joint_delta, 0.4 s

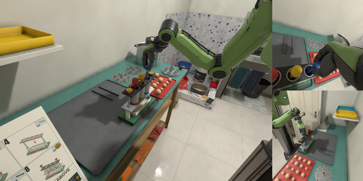R joints 3 29 124 -104 56, 436 -342 246, 0 1 -100, 62 -79 -1, 20, tips 14 27 124, 24 59 125, 7 65 124, -10 43 56. Torso joints 886. Base. Camera 316 339 545, 20 -81 -55, -95 -29 7

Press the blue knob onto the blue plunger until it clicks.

R497493483517503485t501514496i499493498m499493498r500500500 B500500500
